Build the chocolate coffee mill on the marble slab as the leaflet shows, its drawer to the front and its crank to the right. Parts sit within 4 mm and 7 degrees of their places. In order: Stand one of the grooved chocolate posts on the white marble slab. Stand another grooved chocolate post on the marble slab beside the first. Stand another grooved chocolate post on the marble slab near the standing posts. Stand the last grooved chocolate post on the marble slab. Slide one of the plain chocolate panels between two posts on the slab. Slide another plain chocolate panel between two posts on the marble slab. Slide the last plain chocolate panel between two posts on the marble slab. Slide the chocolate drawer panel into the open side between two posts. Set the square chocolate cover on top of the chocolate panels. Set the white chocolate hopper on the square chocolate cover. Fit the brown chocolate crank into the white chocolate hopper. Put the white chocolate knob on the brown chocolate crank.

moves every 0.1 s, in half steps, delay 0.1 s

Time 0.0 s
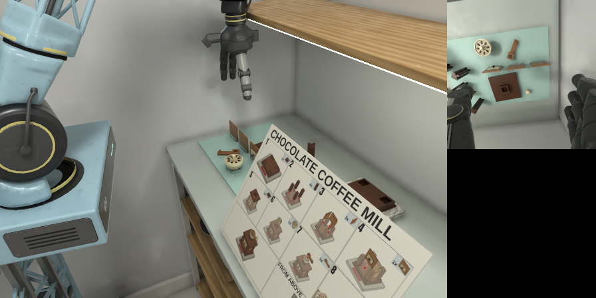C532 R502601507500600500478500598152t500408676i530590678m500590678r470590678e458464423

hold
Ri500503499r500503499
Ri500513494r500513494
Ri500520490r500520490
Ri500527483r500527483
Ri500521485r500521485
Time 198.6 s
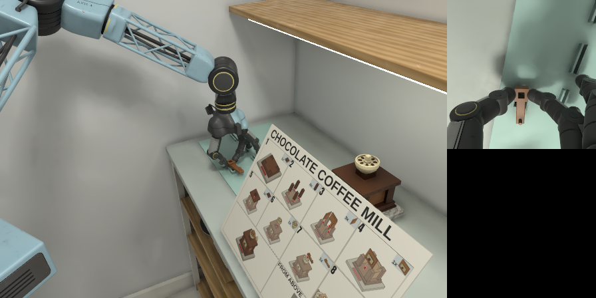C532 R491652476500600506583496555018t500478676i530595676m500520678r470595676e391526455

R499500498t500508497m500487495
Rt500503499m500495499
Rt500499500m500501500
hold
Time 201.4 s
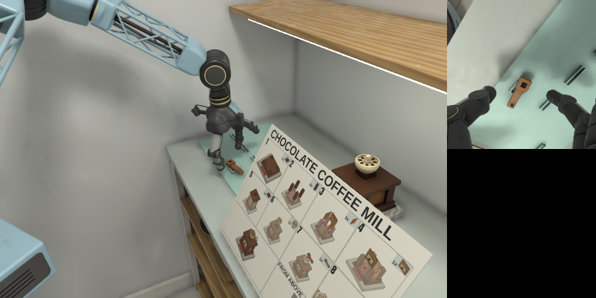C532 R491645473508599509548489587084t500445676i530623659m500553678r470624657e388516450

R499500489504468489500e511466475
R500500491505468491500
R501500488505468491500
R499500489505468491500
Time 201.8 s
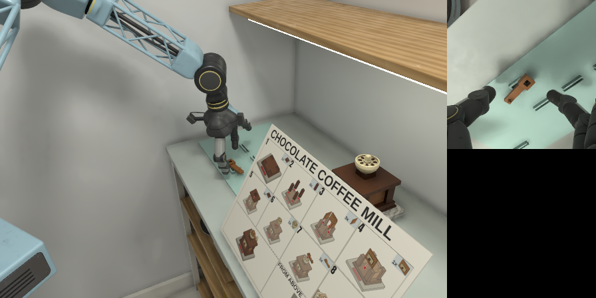C532 R492645471512598514525484595084t500445676i530623659m500553678r470624657e390509445

R500500491504468489500
R503498492503470488500
R501500493503472488500
R499498494502474486500
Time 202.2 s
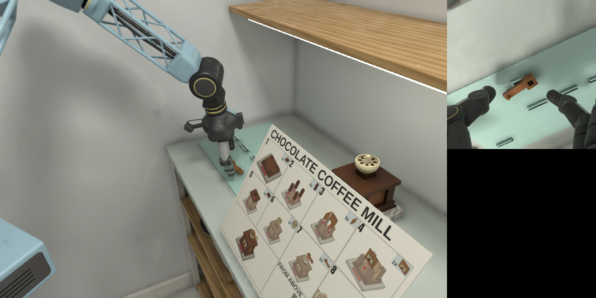C532 R492645470516597520501480598084t500445676i530623659m500553678r470624657e393503440

R500498496502476486500
R499498498502480486500
R501498497502482486500
R499498498502484486500
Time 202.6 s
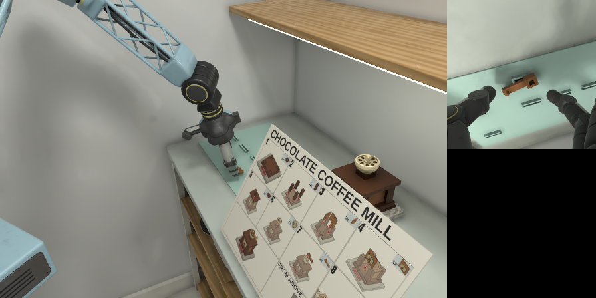C532 R492645469522594524483479596084t500445676i530623659m500553678r470624657e396498435

R499498498501486484500
R500498500501486484500
R498498501501486484500
R499498503501488484500e520478467
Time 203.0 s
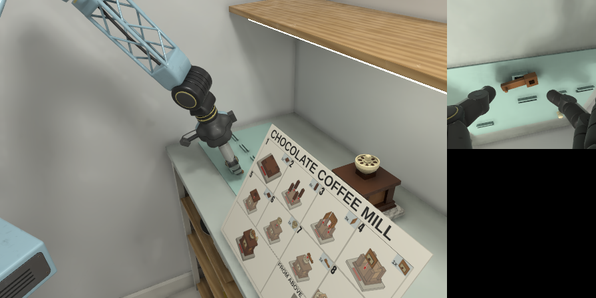C532 R492644469530591528470481593084t500445676i530623659m500553678r470624657e398494429

R498498501501488484500e507486481
R498498501501490484500e478502510
R496498502501490484500
R500498504502490481500
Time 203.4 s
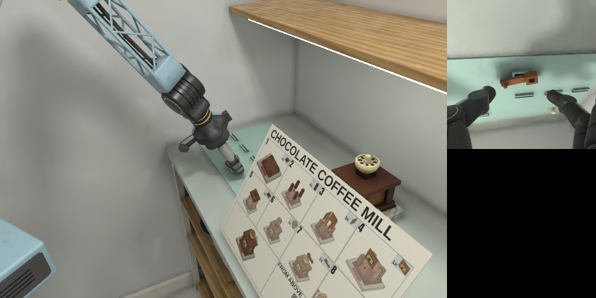C532 R492644469538587531461484591084t500445676i530623659m500553678r470624657e398492427

R503496501502490479500
R501498502503488479500e430546558
R502496504505488478500
R503496501505488478500
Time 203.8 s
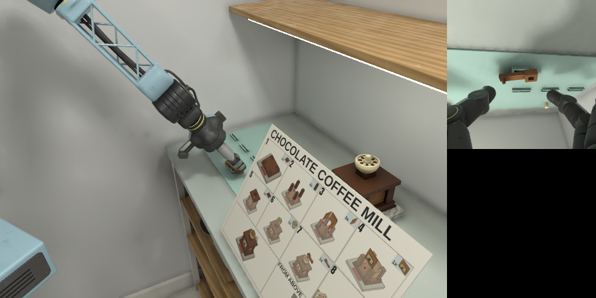C532 R492643470548580537450489586085t500445676i530623659m500553678r470624657e383501439

R499498503504490480500
R501498502502492486500
hold
hold
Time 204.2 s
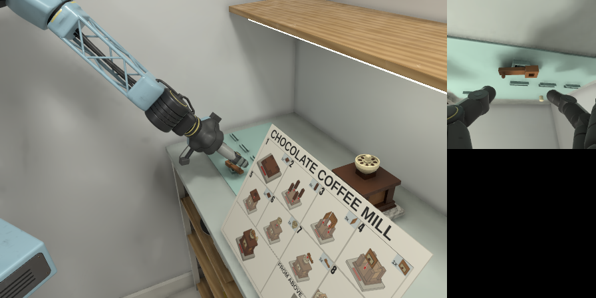C532 R492643470552574542445493583085t500445676i530623659m500553678r470624657e375508446

R500500500502500499500
hold
hold
R499516494500496500500
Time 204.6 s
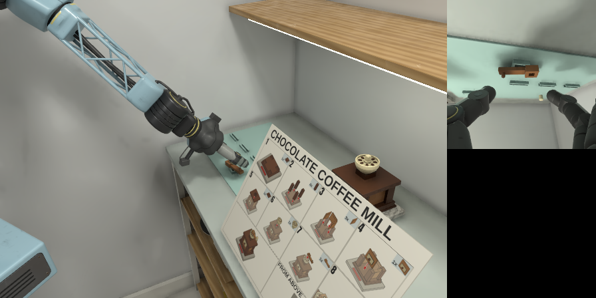C532 R492643470553574542444492583085t500445676i530623659m500553678r470624657e374509447

R498530490499492498500
R500538491
R501532497e501538526
R499530498e502536523
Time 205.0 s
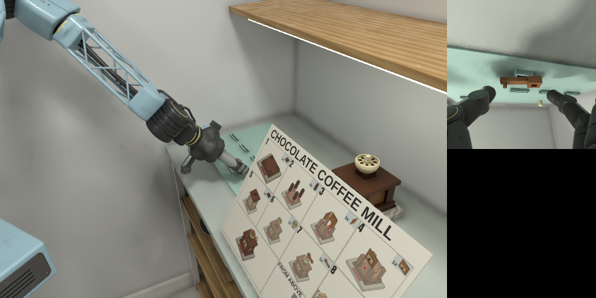C532 R492649469552574544441493581085t500445676i530623659m500553678r470624657e375514450

R500526500e502530519
R500518500500498500500
hold
hold
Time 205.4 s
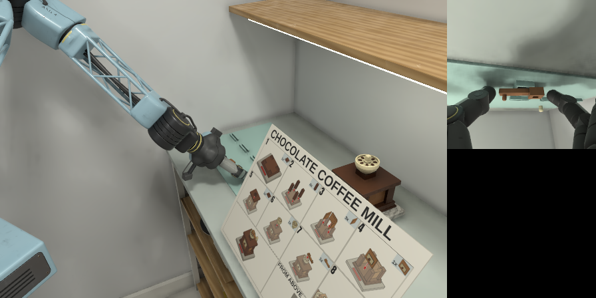C532 R492653469551573544441493580085t500445676i530623659m500553678r470624657e376520454

Rt500502500i500502498m500498500
Rt500505500m500495500
Rm500495500
Rt500505500m500495500
Rt500505500m500495500
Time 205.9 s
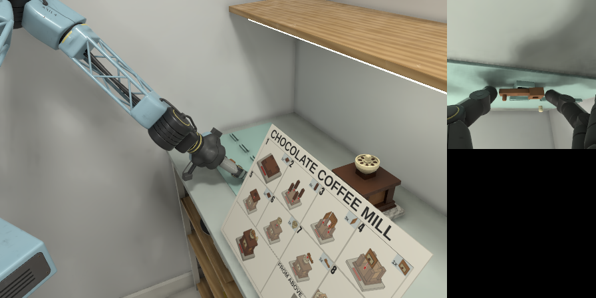C532 R492653469551573544441493580078t500448676i530622659m500549678r470624657e376520454

Rt500505500m500495500
Rt500505500m500495500
Rt500503499i500502498m500494499r500499501
Rt500508499i500498502m500487498r500495504
Rt500512498i500494505m500481497r500493506
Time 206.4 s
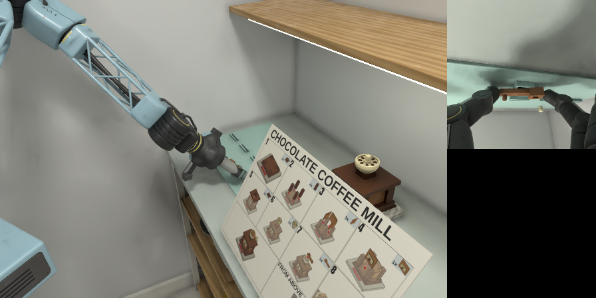C532 R492653469551573544441493580070t500452676i530622659m500546678r470624657e376520454

Ri500492507r500492506
Rt500514498i500492506m500481497r500492506
Ri500494505r500492506
Rt500513498i500494504r500492505
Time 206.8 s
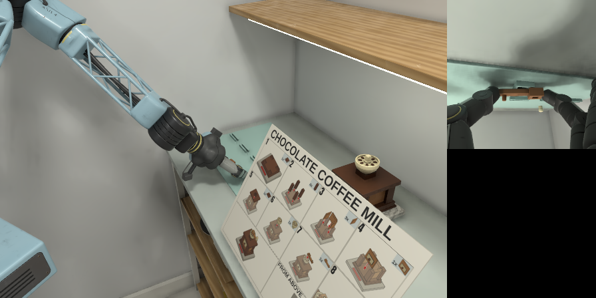C532 R492653469551573544441493580068t500453676i530613667m500544678r470615664e376520454

Ri500496503r500492505
R500498500r500492505
R500488500r500492505
R500476500r500492504
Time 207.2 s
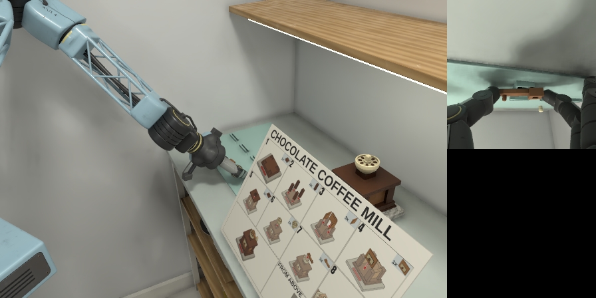C532 R492653469551573544441493580068t500453676i530607671m500544678r470606670e376520454

R502470499r500492504
R500474500501500502500
R500484500
hold
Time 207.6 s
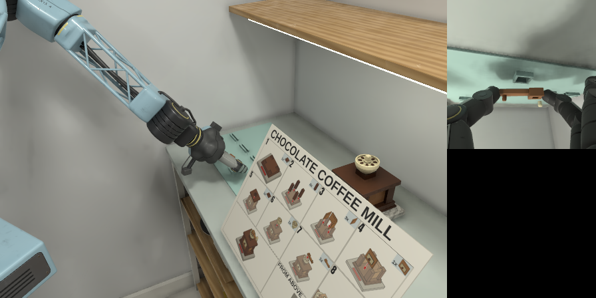C532 R492648469551574544441493580068t500453676i530608671m500544678r470596675e376515451

hold
hold
R523488496500504500500
R547474492500510500500
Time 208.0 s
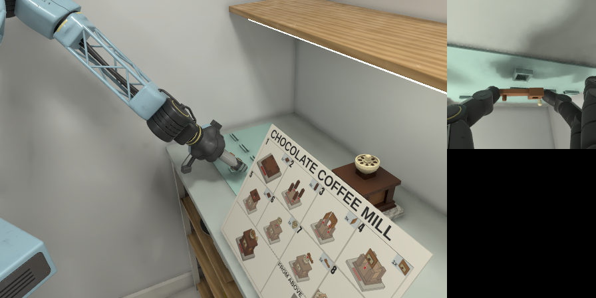C532 R492647469551574544441492580068t500453676i530608671m500544678r470595676e376514450

R572460489500514500500
R587450484497516499500e549468469
R595446483497518499500
R595446481500518500500
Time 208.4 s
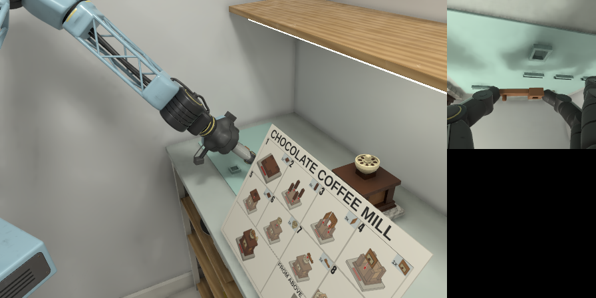C532 R506640467555574539448493585068t500453676i530608671m500544678r470595676e384508445

R593446477500516500500
R593446473499514498500
R591446469499514498500
R592448465500512500500e571466439
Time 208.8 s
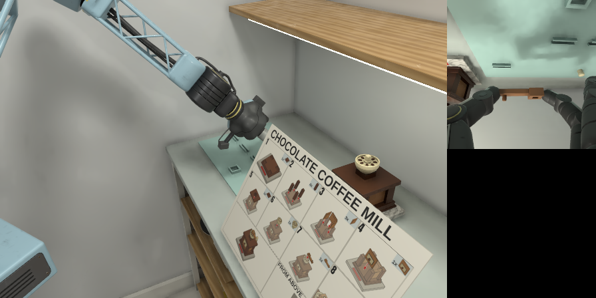C532 R526628462560574532459494591068t500453676i530608671m500544678r470595676e398500435

R590450457500508500500e572468436
R588452451500506500500e567474439
R582452445e557482447
R579456437e552492459
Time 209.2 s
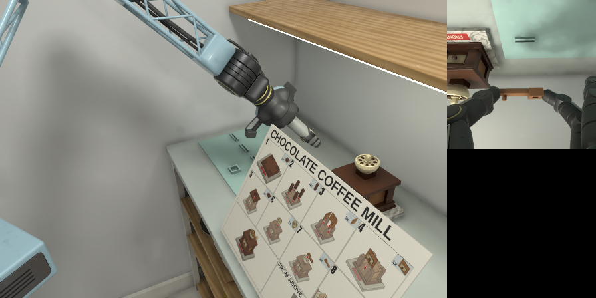C532 R545618453562574527465494594068t500453676i530608671m500544678r470595676e413494423

R578464429501498502500e549502469
R578472425503496501500
R569486425502496499500
R557498428502496499500
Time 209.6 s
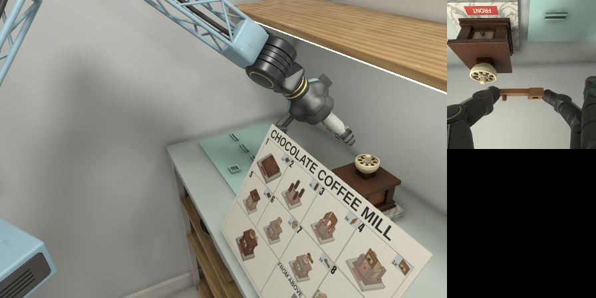C532 R562610439561574528464494593068t500453676i530608671m500544678r470595676e424493415

R547512435501494497500
R542520437501494497500
R534524445
R524524456500496500500
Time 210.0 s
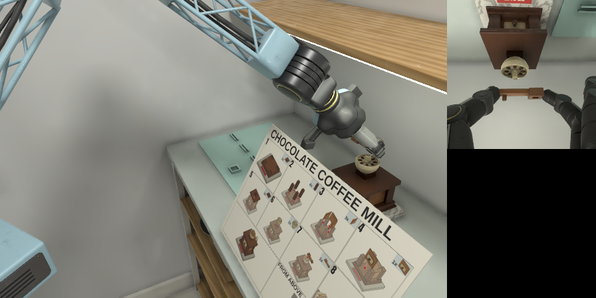C532 R574613423561573531461493592068t500453676i530608671m500544678r470595676e437498409

R513516474
hold
hold
hold
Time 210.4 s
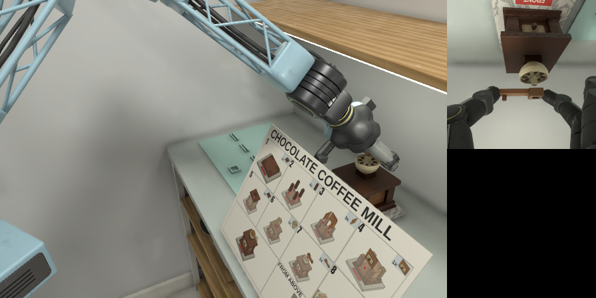C532 R576615418560573532459493591068t500453676i530608671m500544678r470595676e439499408

R499504498501500497500
R498510496
R497512499
R500510500
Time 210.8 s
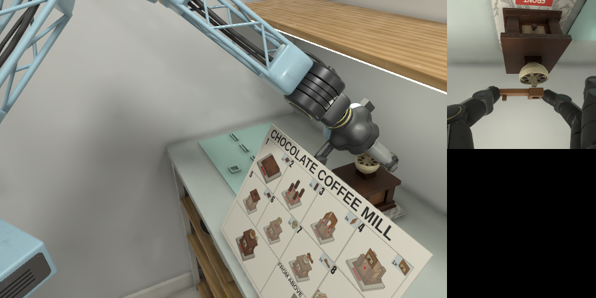C532 R576616418561572532459494591068t500453676i530608671m500544678r470595676e440499408

R500510500
R500510500
R500508500
hold
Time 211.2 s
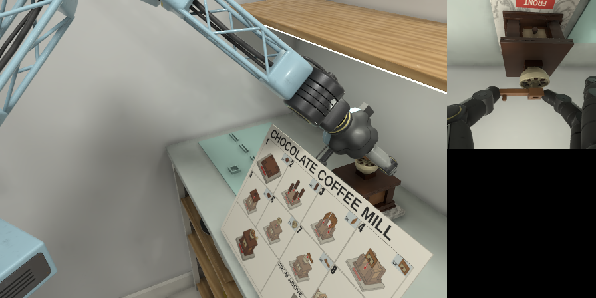C532 R576619418561572532459494591068t500453676i530608671m500544678r470595676e441500408

hold
hold
R498506501
R500512500
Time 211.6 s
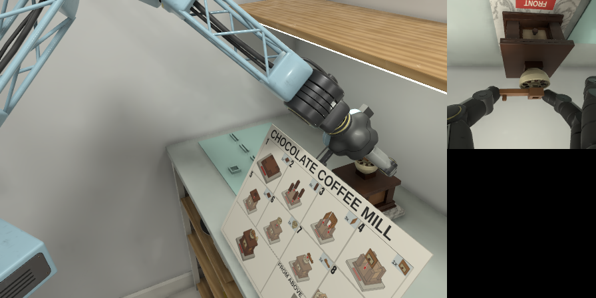C532 R576619418561572532459494591068t500453676i530608671m500544678r470595676e441500408

R500512500
hold
hold
hold
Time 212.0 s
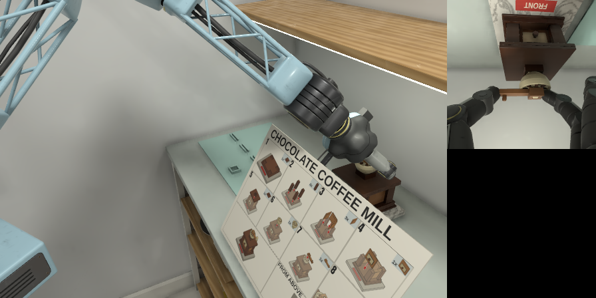C532 R576621418561572532459494591068t500453676i530608671m500544678r470595676e441501409

hold
Rt500506499m500490499
Rt500499500m500499500
Rm500501500
hold
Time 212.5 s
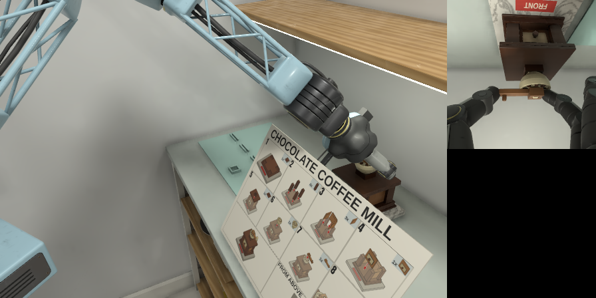C532 R576621418561572532459494591072t500451676i530608671m500546678r470595676e441501409

Rt500499500
Rm500501500
Rt500495500i500501499m500505500r500502499
Rt500493500i500508494m500507500r500515492
Rt500495500i500511492m500508500r500520489
Rt500498500m500506500r500519488
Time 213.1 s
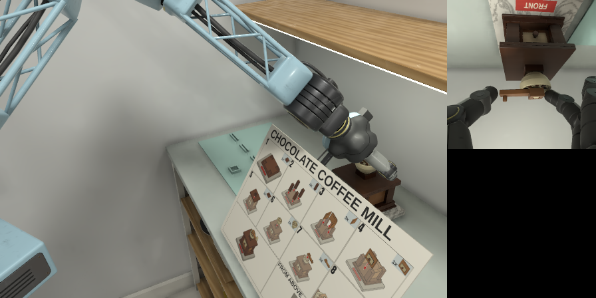C532 R576621418561572532459494591079t500447676i530607671m500550678r470600674e441501409

Ri500506495m500501500r500514489
Ri500505495m500498500r500510492
Ri500507494
Ri500508494r500503497
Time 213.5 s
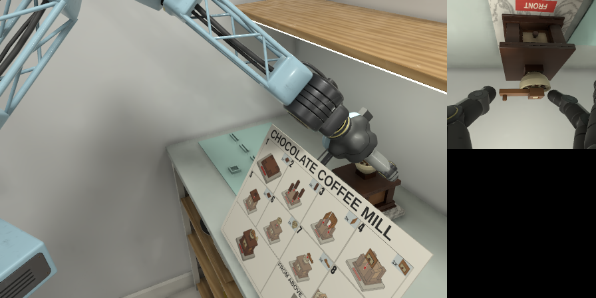C532 R576621418561572532459494591085t500445676i530617663m500554678r470621660e441501409

Rr500501499
hold
hold
R497478499501500497500
R492456502500500496500t500502500m500498500
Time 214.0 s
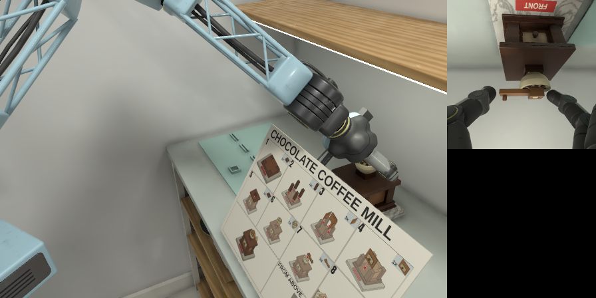C532 R576621418561572532459494591084t500445676i530623658m500553678r470625657e441501409

R482448524t500505500m500495500
R473460552501500497500t500509500m500491500
R467474581502498499500t500511500m500489500
R459488593500496500500t500512500m500489500
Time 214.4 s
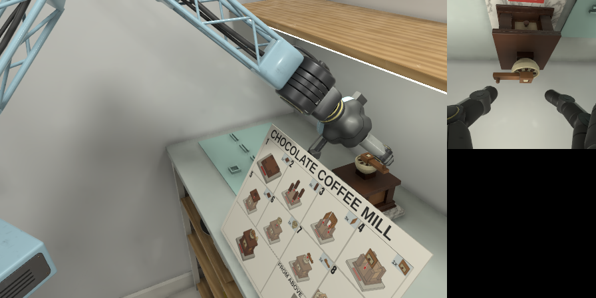C532 R573612423563571533459494591075t500450676i530623659m500548678r470625657e435496408

R455502600500492500500t500512500m500489500
R454518598500490500500t500512500m500489500e470506536
R453526594500488500500t500512500m500489500
R453530594500486500500t500503499i500501499m500495499r500499501
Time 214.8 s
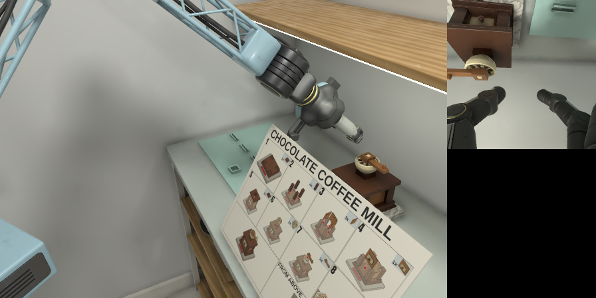C532 R564612443561570536455494589048t500463676i530623659m500535678r470625657e428495414

R452530592500486500500t500501500i500502498m500499500r500499500
R452534592500486500500t500502500i500502498m500498500r500500499
R452536592500484500500t500503500i500502498m500496500r500501500
R454536591500484500500t500507498i500499501m500490497r500497503
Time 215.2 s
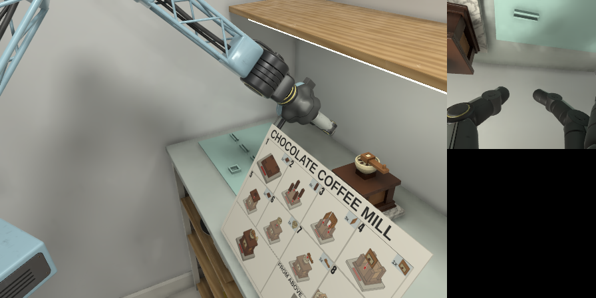C532 R552620465557571542445494583036t500469676i530622659m500528678r470624657e423499422

R454536591500484500500t500502500i500502498m500499500r500501500e482528541
R453538590500484500500t500502500m500497500r500500501
R451538590500484500500t500506499i500499501m500492498r500495504
R456538586500486500500t500499501i500504496m500502501r500500499
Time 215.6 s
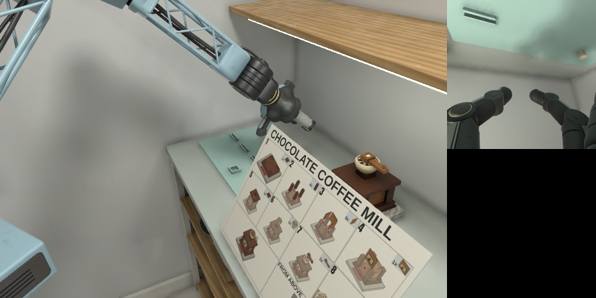C532 R543627483552571548437494577028t500472675i530622660m500524677r470624657e420504429

R460536580498486501500i500504496r500502498
R464534571498486501500m500507502
R467528563500488500500i500505496
R467530563500488500500
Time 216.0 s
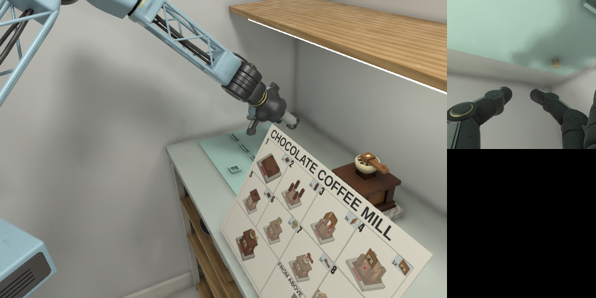C532 R535634500547572552429495571030t500472676i530621660m500525678r470624657e418509435

R467530563499488503500i500503497
R470532560499488503500
R474528554498490501500e495528522
R477522546498490501500e494526520
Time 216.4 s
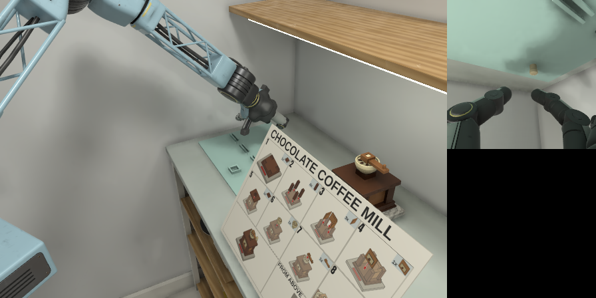C532 R528641513541573555424495564031t500471676i530625657m500526678r470625657e418515439

R486514526e499516512
hold
hold
hold
